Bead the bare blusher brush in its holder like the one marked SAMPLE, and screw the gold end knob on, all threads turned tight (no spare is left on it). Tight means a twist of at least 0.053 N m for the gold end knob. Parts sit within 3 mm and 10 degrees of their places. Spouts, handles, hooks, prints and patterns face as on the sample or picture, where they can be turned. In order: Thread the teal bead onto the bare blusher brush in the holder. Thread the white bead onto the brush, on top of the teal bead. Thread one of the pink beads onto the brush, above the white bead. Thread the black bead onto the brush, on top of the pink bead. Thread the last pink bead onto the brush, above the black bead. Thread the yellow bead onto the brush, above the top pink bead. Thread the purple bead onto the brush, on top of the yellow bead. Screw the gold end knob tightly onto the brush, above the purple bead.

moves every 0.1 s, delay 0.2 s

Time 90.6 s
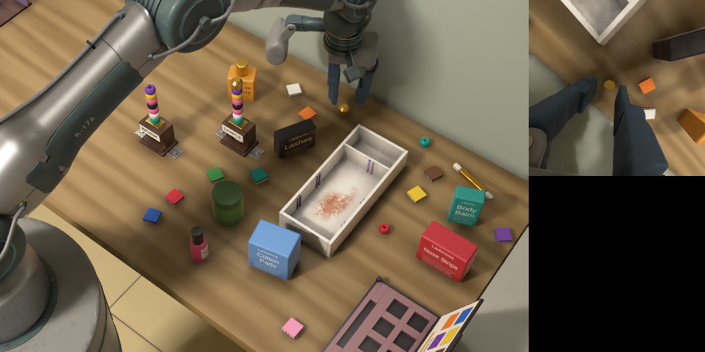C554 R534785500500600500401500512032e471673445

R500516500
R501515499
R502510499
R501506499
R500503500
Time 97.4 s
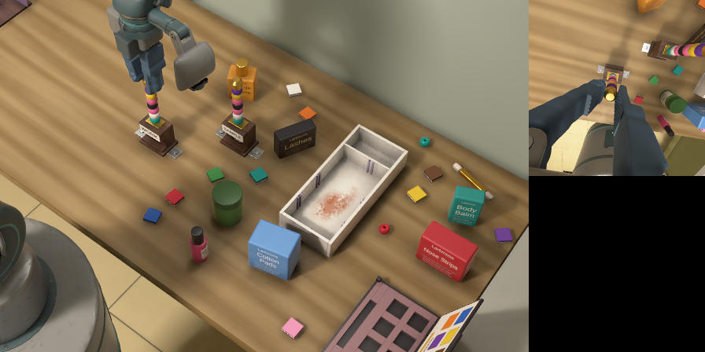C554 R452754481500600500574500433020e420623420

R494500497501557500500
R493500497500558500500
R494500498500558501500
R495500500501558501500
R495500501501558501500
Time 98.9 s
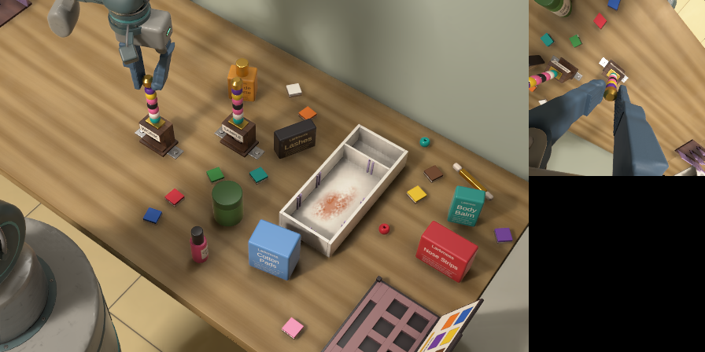C554 R448754484500600500411500546020e419623422

R504500501501558500500
R505500500501558500500
R505500500501558500500
R504500499501558500500
R504500498501558500500
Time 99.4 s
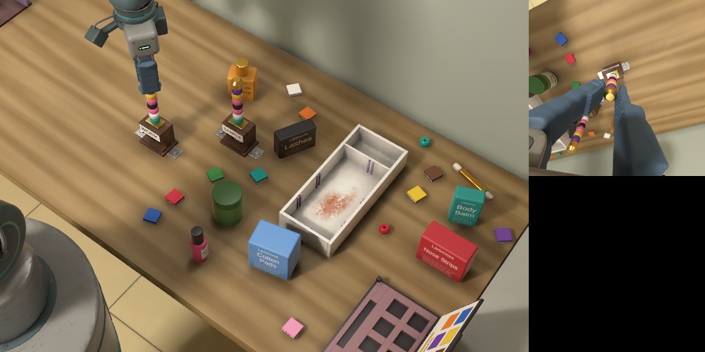C554 R450754485500600500493500600020e420624423

R504500496500558501500
R504500496500558501500
R503500495500558500500
R502500494500558500500
R501500494500558500500
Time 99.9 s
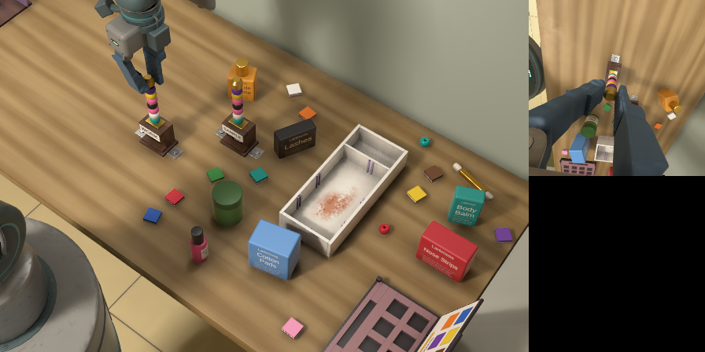C554 R452754484500600500582500557020e421624422

R500500494500554500500
R499500496500535500500
hold
hold
hold
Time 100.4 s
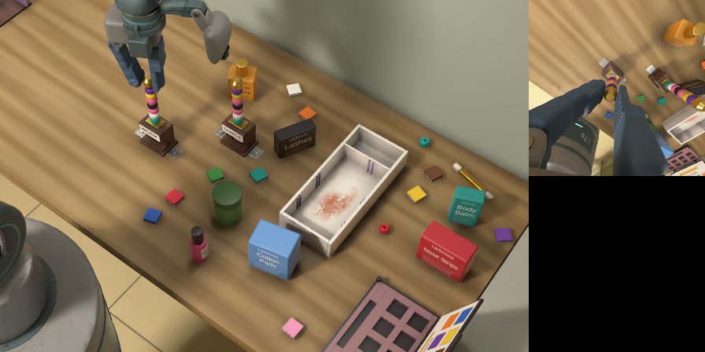C554 R453754482500600500598500479020e420624421

R500500498500500501511
R501499498500496501500
R502499501500477500500
R502498504500456500500
R500499505500444500500
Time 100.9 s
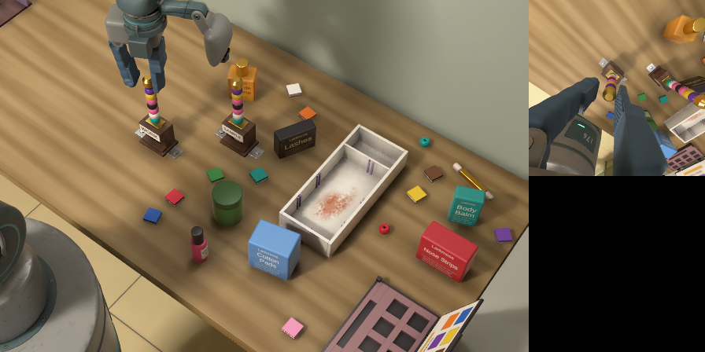C554 R453754482500600500600500490031e421624421

R498499505500442500500
R495499505500442500500
R494498504500442500500
R494499503501442500500
R494499501501442500500
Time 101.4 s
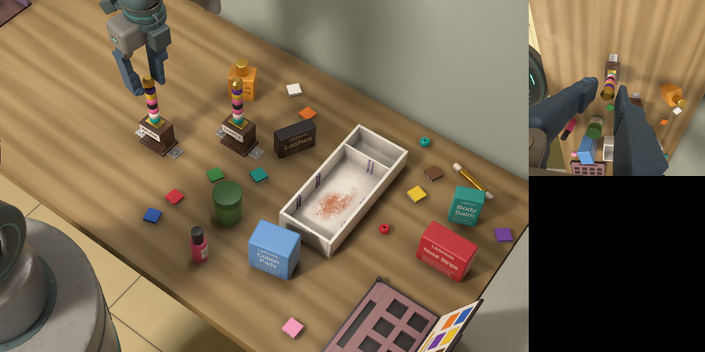C554 R452754485500600499561501579031e421625423

R493499500500442500500
R492498499500442500500
R493499497500442500500
R494499496500442500500
R495499495500442500500
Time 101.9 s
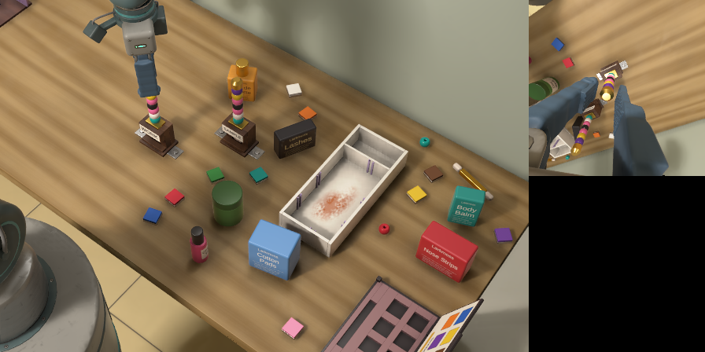C554 R449754486500600500462500593031e419624423

R495499494500443500500
R496499492500443500500
R498498492500442500500
R500498492500442500500
R501499492499442500500
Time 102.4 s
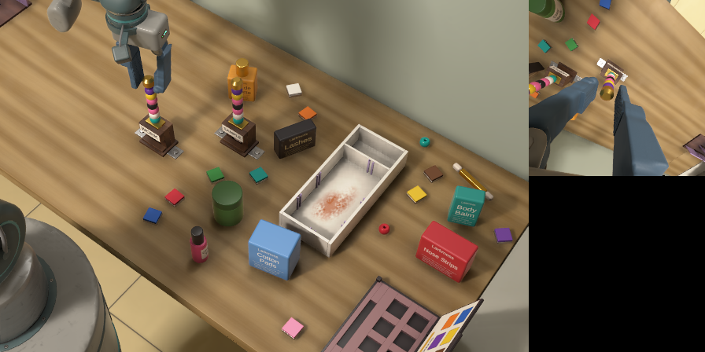C554 R447754483500600501401500515031e418623421

R502499492499442499500
R503499493500442499500
R504499494500442500500
R505499495499442500500
R506499496499442499500
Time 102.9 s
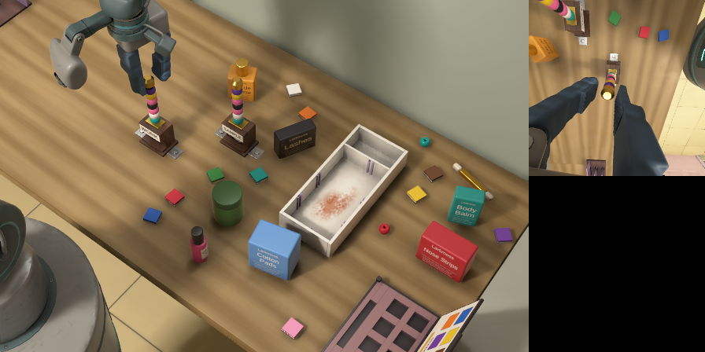C554 R448754480500600501436500423031e418622419

R507499497500442499500
R507499499500442500500
R507499500500442500500
R505499503500442499500
R503499504500446499500
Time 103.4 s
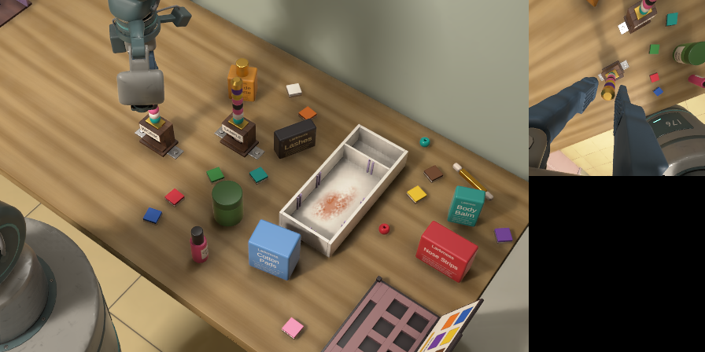C554 R451754479499600500534500406031e420623419

R501499503500465499500
hold
R500498499
hold
R500499499500500500487
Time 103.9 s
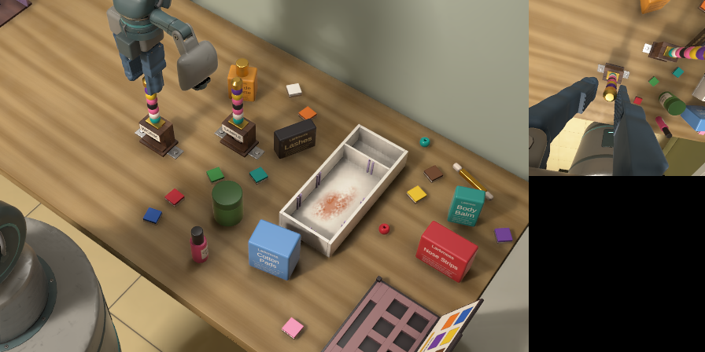C554 R452754481500600500576500435031e420623420

R500499499
hold
hold
R499498499501500500496
hold
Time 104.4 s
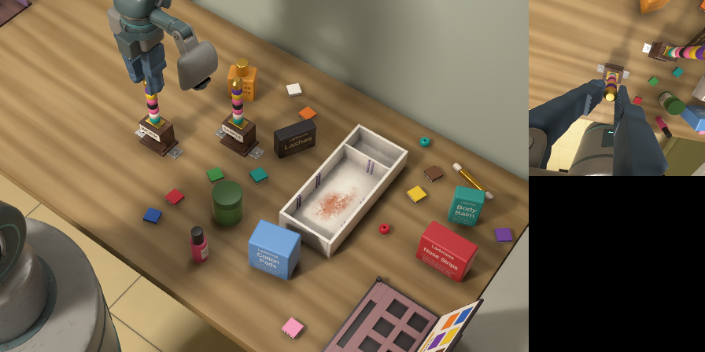C554 R452754480500600500576500435020e420623420

R499499499500504500500
R498499498500523501500
R496499497500544501500
R495498497501556500500
R494499498501558500500
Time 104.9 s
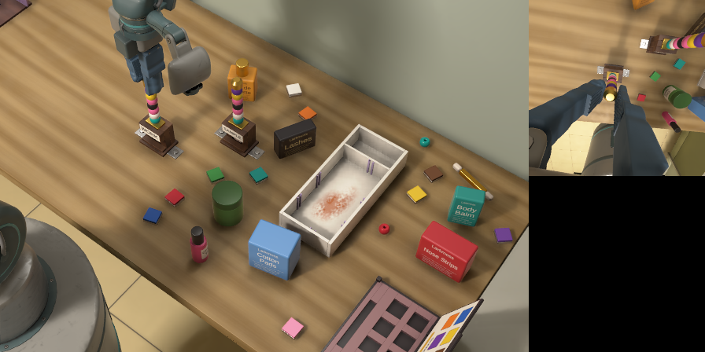C554 R452754480500600500553500415020e420623420

R494499499501558501500
R495499500501558501500
R495499501501558501500
R495499502501558500500
R496499503501558500500
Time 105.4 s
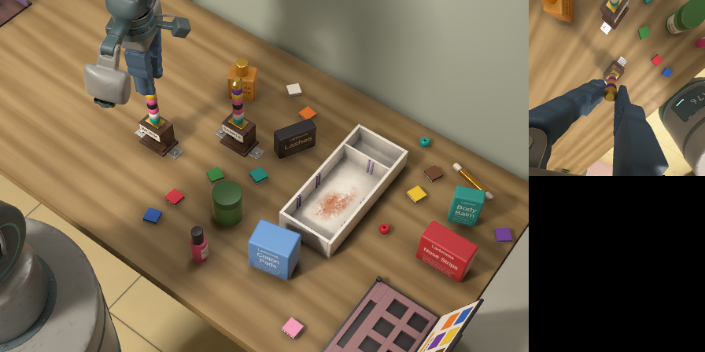C554 R449754480500600500454500411020e419623420

R497498504501558500500
R498498504501558500500
R499499504501558500500
R500499504501558500500
R501499504501558500500
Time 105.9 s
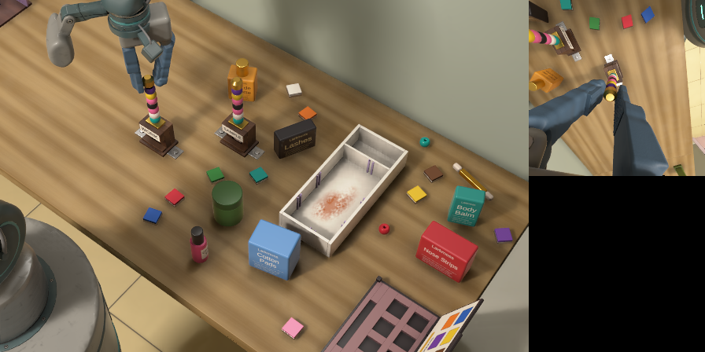C554 R448754482500600500400500495020e418623421

R502498503501558500500
R503498503501558500500
R504499502501558500500
R504499501500558500500
R504499500500557500500
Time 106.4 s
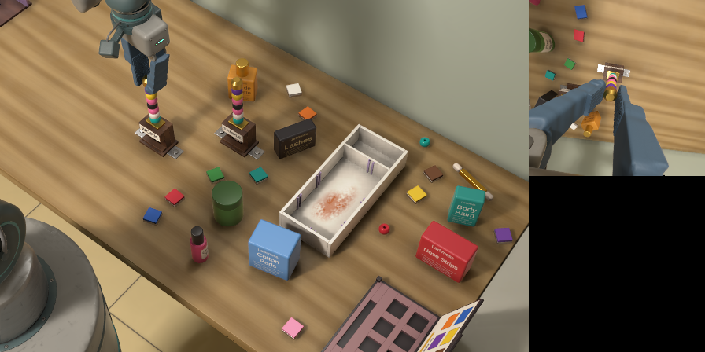C554 R449754484500600500445500583020e419624422

R504499500500557500500
R504499498501558500500
R505499497501558500500
R504499496500558500500
R504499496500558501500
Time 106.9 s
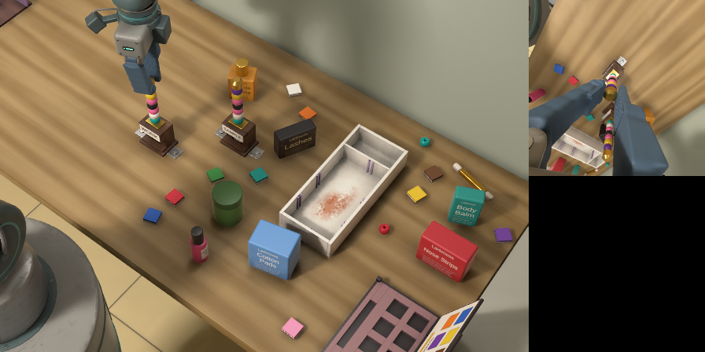C554 R451754484500600501543500590020e420624422

R503499495500558500500
R502499494500558500500
R500499494500558500500
R500498494500554501500
R499498496500535501500
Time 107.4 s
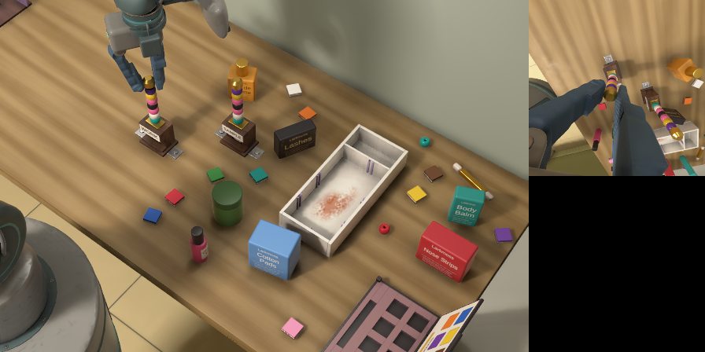C554 R453754482500600500600500509020e420624421

hold
R499499499500502500500
hold
hold
R501498499500500501511
R501498500500496501500
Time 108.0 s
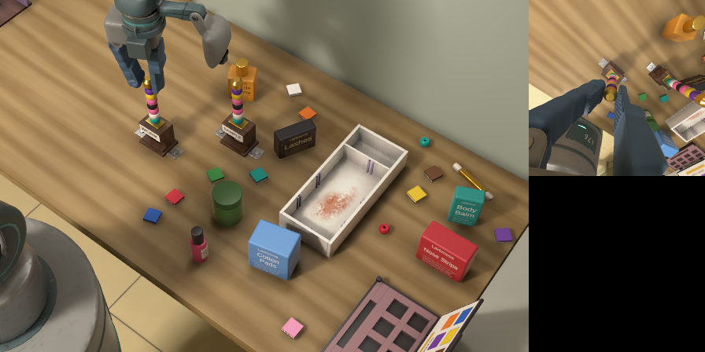C554 R453754482500600500598500478020e420623421

R502498502500477500500
R502499504500456500500
R500499505500444500500
R498499505500442500500
R496499505500442499500
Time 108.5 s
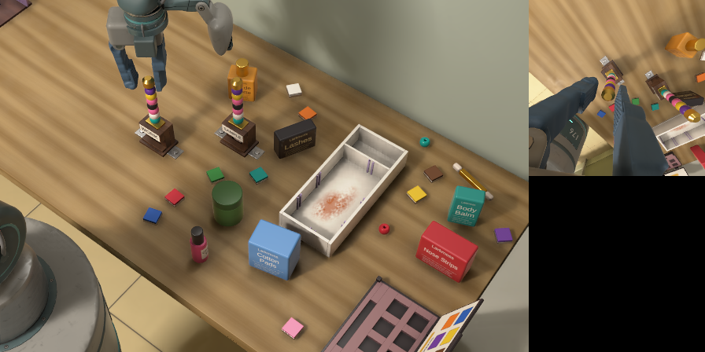C554 R454754483500600500598500519031e421624422

R495499504500442500500
R494499503500442500500
R493499501501442500500
R492499500501442500500
R492498498500442500500
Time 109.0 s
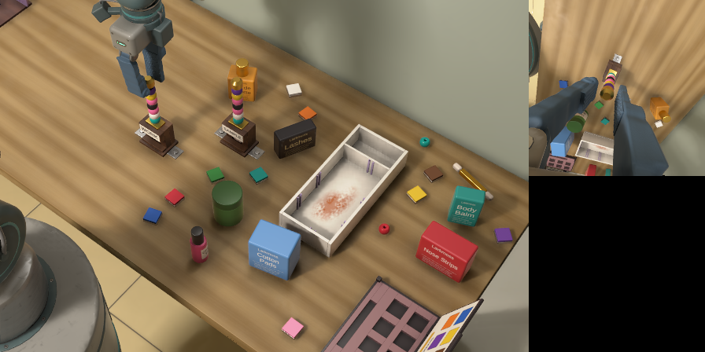C554 R452754486500600500534500594031e420624423

R493498498500442500500
R494499496500443500500
R495499495500443500500
R496499494500442500500
R497499493500442500500
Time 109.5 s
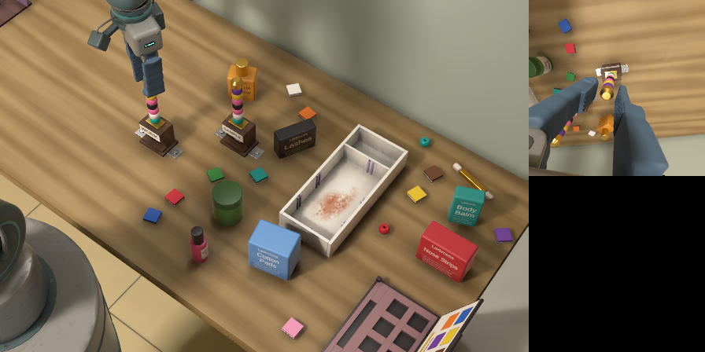C554 R448754485500600500436500577031e419624422

R498499492500442500500
R499498492499442500500
R500499491499442499500
R502499492500442499500
R503499493500442500500
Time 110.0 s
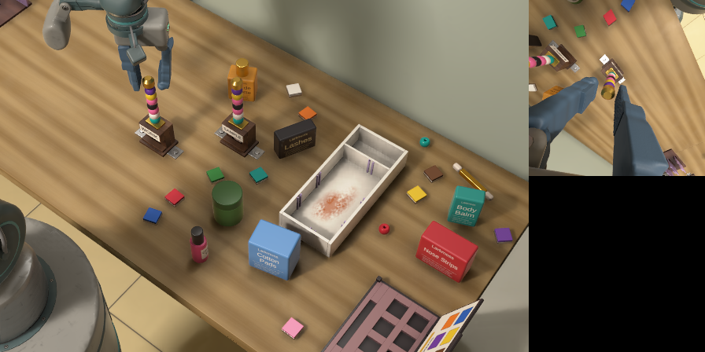C554 R447754482500600500401500484031e418623420

R505499494500442500500
R506499495499442500500
R506499496500442499500
R506499497500442499500
R506499498500442499500
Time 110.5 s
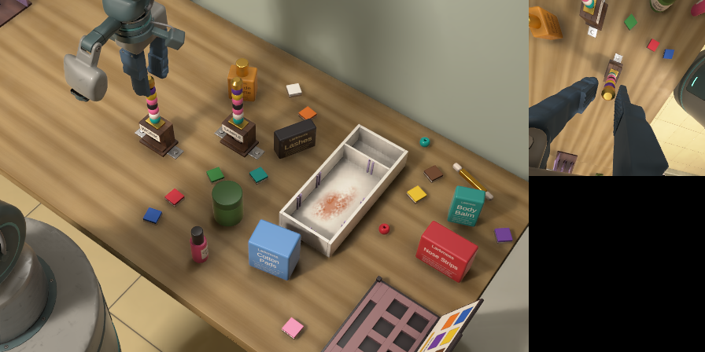C554 R449754479499600500463500407031e419622419

R507498500500442499500
R506499503500442499500
R504499504500446499500
R501499503500465500500
hold
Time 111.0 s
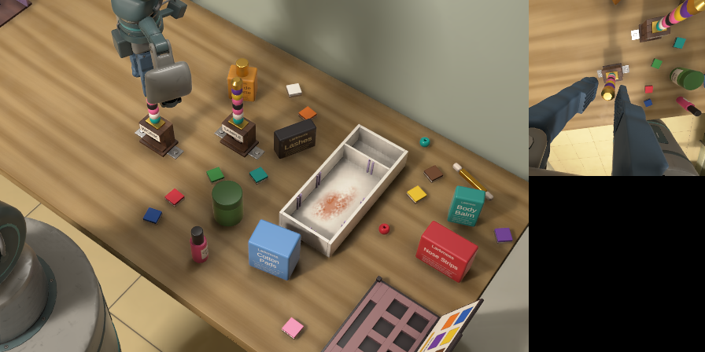C554 R452754480500600500561500421031e420623420

hold
R500499499500501499500
hold
hold
R500499499500500500487
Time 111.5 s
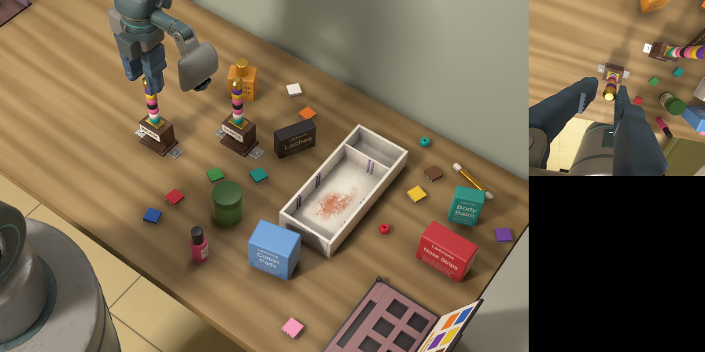C554 R452754480500600500576500435031e420623420

hold
hold
hold
R499498499500504500496
R497498498500523500500
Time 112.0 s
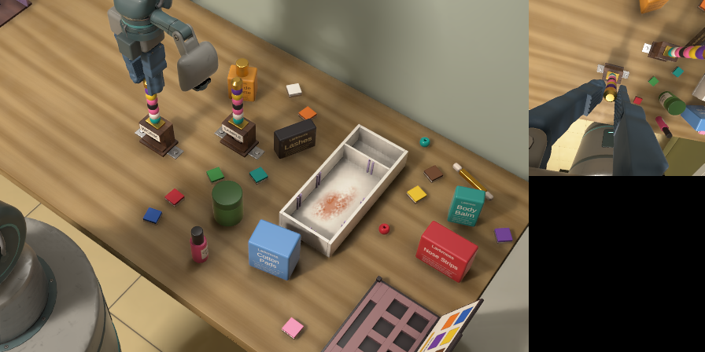C554 R453754480500600500576500435020e420623420

R495498498501544500500
R494499497501555500500
R494499497501557501500
R495499498501558501500
R495499500500558501500
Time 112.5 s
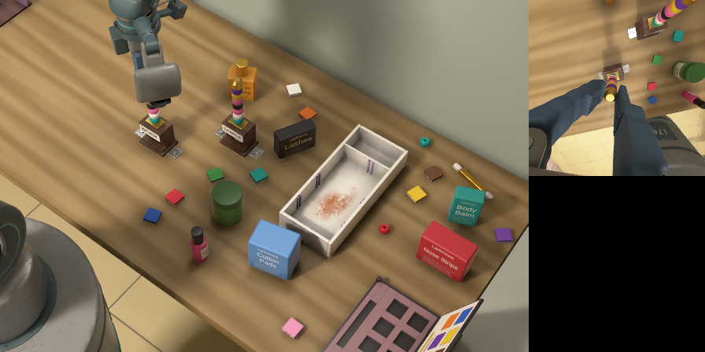C554 R450754480500600500514500401019e419623419

R495499501500558501500
R495499502501558501500
R496499502501558500500
R497498503501558500500
R498498504500558501500
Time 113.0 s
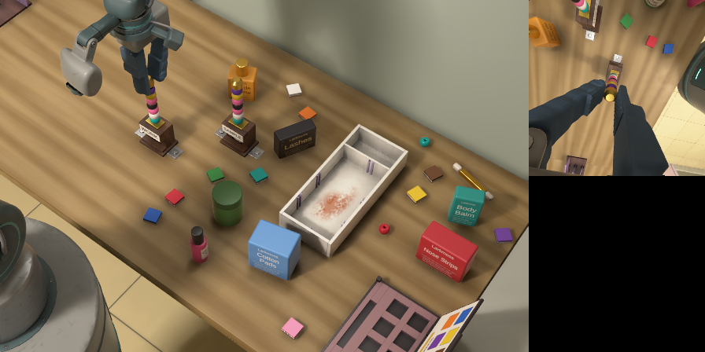C554 R448754481500600500422500437019e418623420

R498499504501558501500
R499499504501558500500
R500499503501558500500
R501499503500558501500
R503499503500558501500
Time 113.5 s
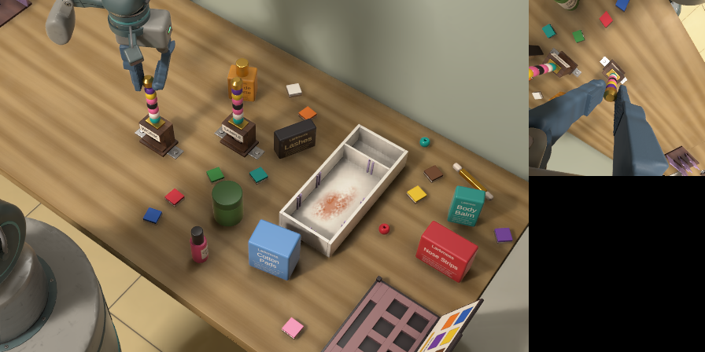C554 R448754483500600500406500535019e418623421

R504498503501558500500
R504498502501558500500
R504498500501558500500
R505499500500558500500
R505499499500558500500
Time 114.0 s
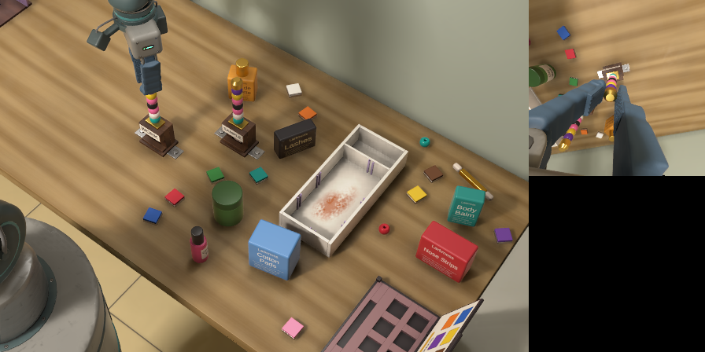C554 R450754485499600500483500598019e420624422

R504499498500558500500
R504499496500558500500
R504499496500558500500
R503499495500558500500
R502499494500557500500
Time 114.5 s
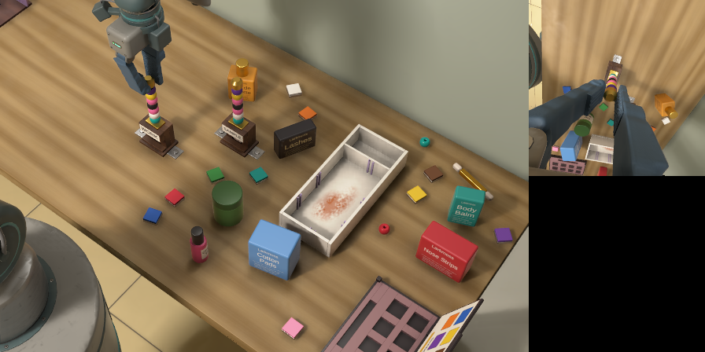C554 R452754484499600500576500565019e421624422

R501498494500557500500
R500498494500554500500
R499499496500535500500
R499499498500514500500
hold
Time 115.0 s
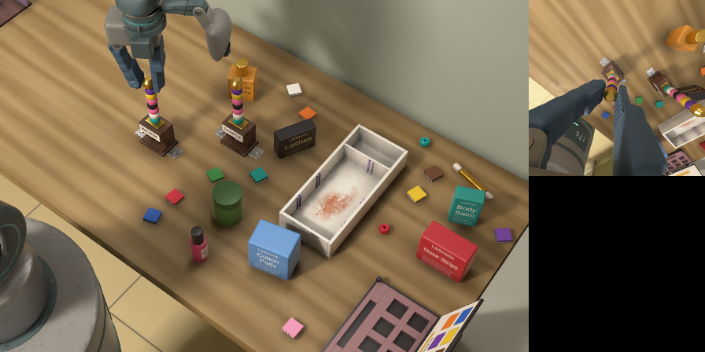C554 R453754482500600500598500480019e420624421

hold
R501498499500500501512
R501498499500496501500
R502499501500477500500
R502499503500456500500
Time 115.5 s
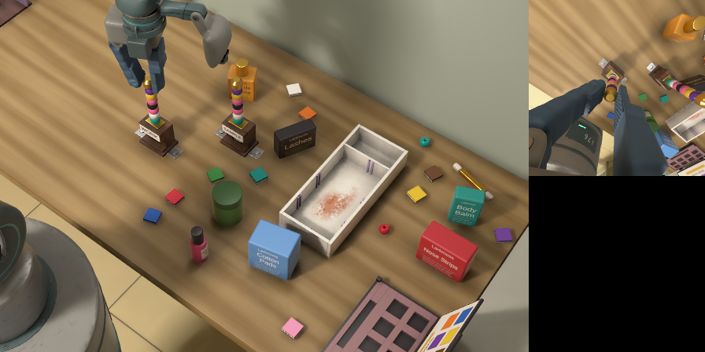C554 R453754482500600500598500480025e421624421

R500499505500444500500
R498499506500442500500
R496499505501442500500
R495499504501442500500
R494498502500442500500
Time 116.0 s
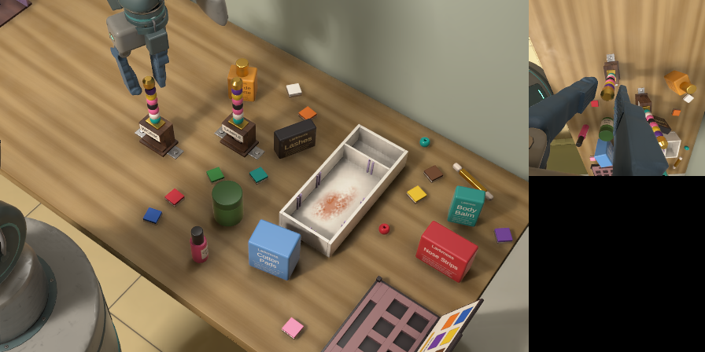C554 R453754485500600500576501565032e421625423

R493498502500442499500
R493499500500442500500
R492499498500442500500
R493499497500442500500
R494499496500442500500
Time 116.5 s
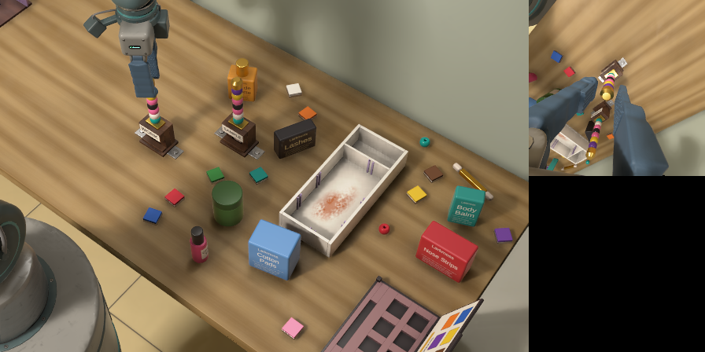C554 R450754486500600500482500598032e420624423

R495499495500443500500
R495499494500443500500
R496499493500442500500
R498498492500442500500
R500498492500442500500
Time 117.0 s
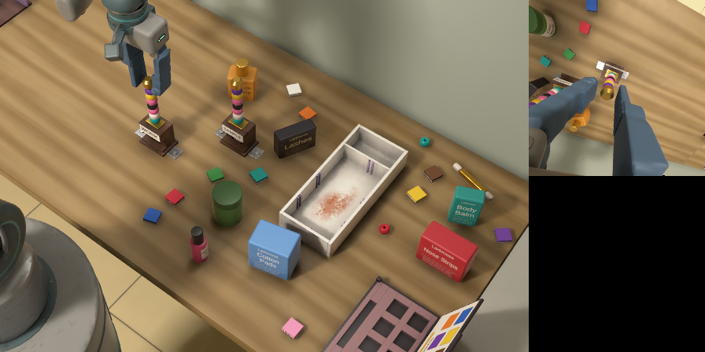C554 R447754484500600500406500535031e418623421

R501499492499442500500
R502500492499442500500
R503499493499442500500
R504498494500442500500
R505498495500442499500
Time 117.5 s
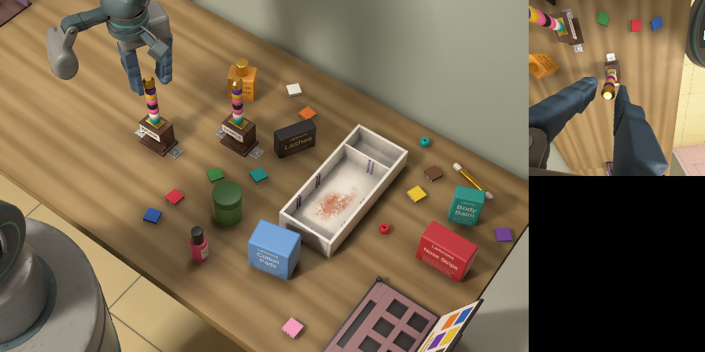C554 R448754480499600500422500438032e418623419

R506499496500442499500
R507499497500442499500
R507499499500442500500
R507499500500442500500
R505499502500442499500
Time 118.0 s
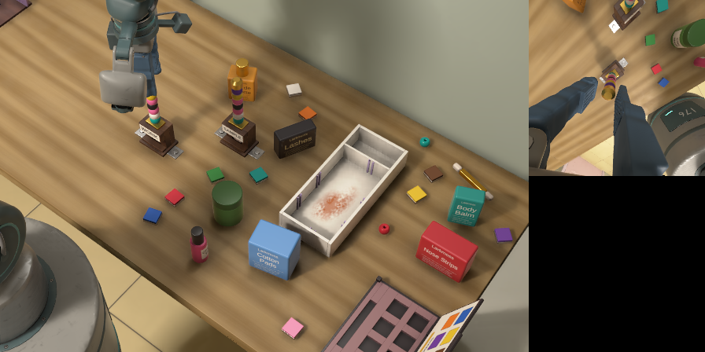C554 R451754479499600500514500401032e419623419

R503499504500446499500
R501499503500465499500
hold
hold
hold
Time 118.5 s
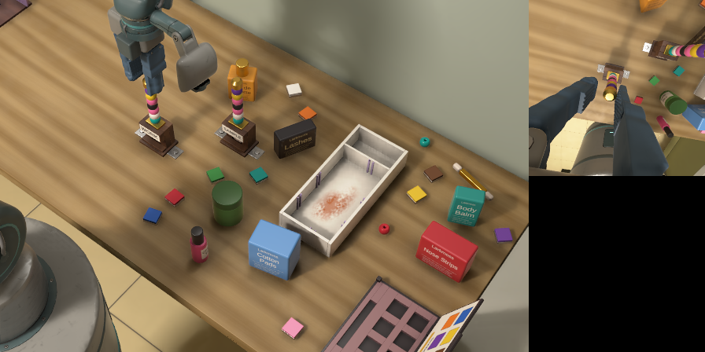C554 R452754480500600500576500435031e420623420

R500499499500500500486
hold
hold
R500498499500500500496
R498498498501513500500
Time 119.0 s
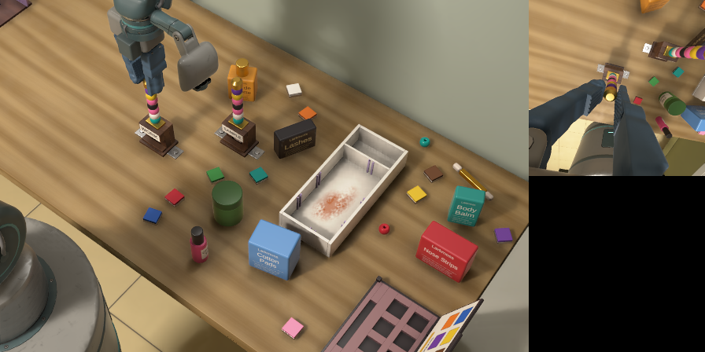C554 R452754480500600500576500435020e420623420

R497499498501535500500
R495499497500551500500
R494499498500557501500
R494499498501558501500
R495499499501558501500
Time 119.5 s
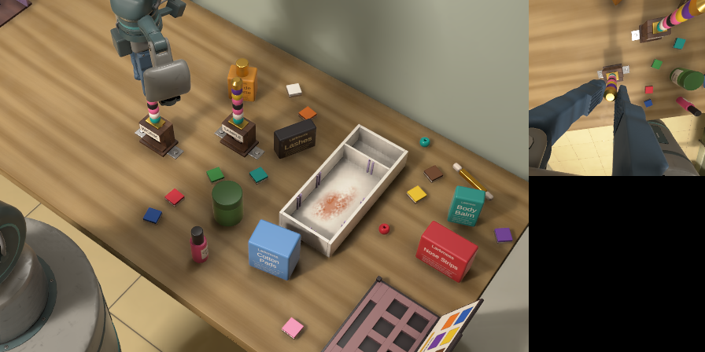C554 R451754480500600499524499403020e419623420

R495499500501558501500
R495499502501558500500
R496499503501558500500
R496499503501558500500
R497499503501558500500
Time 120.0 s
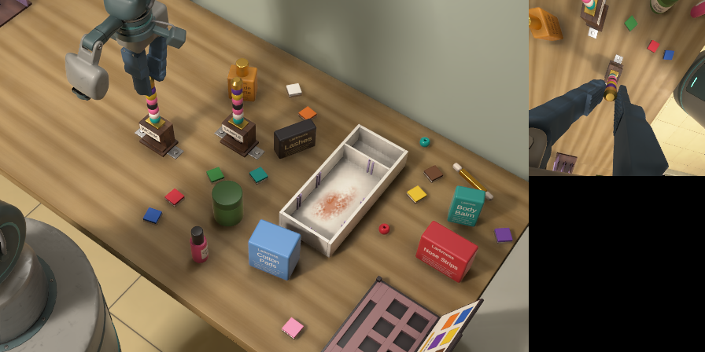C554 R448754480500600499429500430020e419623420

R498499504501558500500
R500498504501558500500
R501498504501558500500
R501499504501558500500
R502499503501558500500
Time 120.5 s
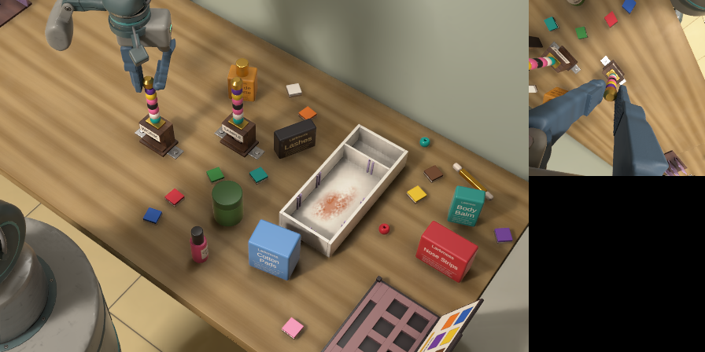C554 R448754483500600500403500526020e419623421

R503498503500558500500
R504498502500558500500
R505499501500558500500
R505499499501558500500
R505499499500558500500
